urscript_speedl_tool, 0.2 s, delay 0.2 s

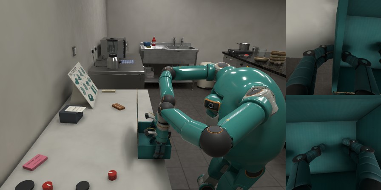R 58 614 962, -34 94 6, -3 -7 100, 43, tips 0 -30 145, 12 30 147, -12 30 147. L 81 608 802, -12 99 -2, -4 1 100, 4, tips 0 17 141, 12 -4 142, -12 -4 143. Base. Camera 636, 1 36 93, 100 -2 0

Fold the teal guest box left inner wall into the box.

speedl(in_tool([0.000, 0.000, 0.000, 0.00, 0.00, 0.00]), a=5) # right
rq_move(144) # right
set_thumb([0.000, 0.000, 0.000]) # right
set_index([0.000, 0.000, 0.000]) # right
set_middle([0.000, 0.000, 0.000]) # right
speedl(in_tool([0.026, 0.006, -0.161, -0.01, 0.14, -0.01]), a=5) # left
rq_move(255) # left
set_thumb([0.000, 0.000, 0.000]) # left
set_index([0.000, -0.005, -0.002]) # left
set_middle([0.000, -0.005, -0.001]) # left
set_base([0.000, 0.000, 0.00])
